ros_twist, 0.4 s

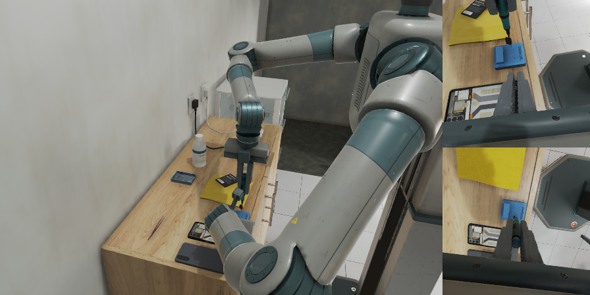R 408 42 128, 0 0 -100, -100 0 0, 14. L 409 112 23, -2 -72 -70, -100 3 0, 6. Base. Camera 282 878 726, 21 -86 -47, -97 -25 3

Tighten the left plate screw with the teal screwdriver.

right_twist: {linear: {x: 0.000, y: 0.000, z: 0.000}, angular: {x: 0.00, y: 0.00, z: 0.00}}
right_gripper: {position: 0.000}
left_twist: {linear: {x: 0.026, y: 0.015, z: 0.037}, angular: {x: -0.09, y: 0.00, z: 0.01}}
left_gripper: {position: 0.028}
cmd_vel: {linear: {x: 0.000, y: 0.000}, angular: {z: 0.000}}
